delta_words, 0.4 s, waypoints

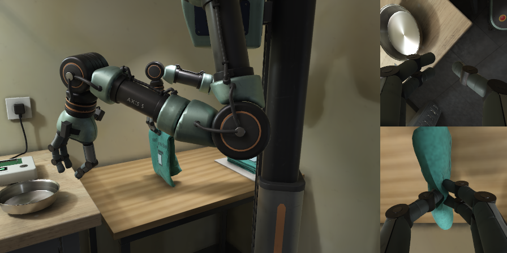R -120 303 1149, 4 100 2, -85 5 -52, 0, tips 0 -9 145, 12 5 148, -12 4 147. L -266 259 639, -27 94 22, 88 34 -34, 22, tips 0 20 145, 12 -19 147, -12 -19 146. Base. Camera 520, 0 24 97, 100 -1 0

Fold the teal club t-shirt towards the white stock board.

R left 18 up 27 near 6 tipnear 1 tipleft 2t500528482i500475486m500479488 L right 0 open 1t500500500i500499500m500500500
